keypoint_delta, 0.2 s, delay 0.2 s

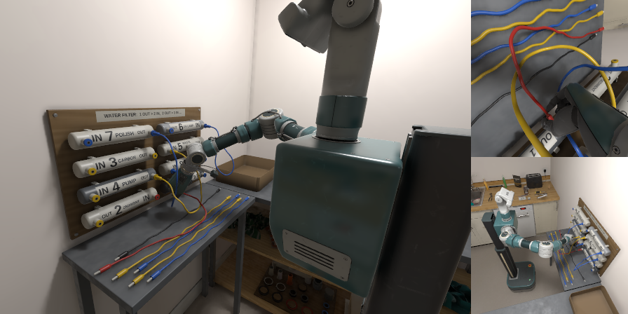R -225 413 870, -26 65 71, -43 58 -69, 8, tips 15 31 124, 15 65 126, 6 43 76, -10 41 65, -21 39 59. Base. Camera 505, 1 27 96, 100 -5 0

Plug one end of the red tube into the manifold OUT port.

R500501500497503495503495505t500505500i501492500m500500499r500499501l500500499 B500500500
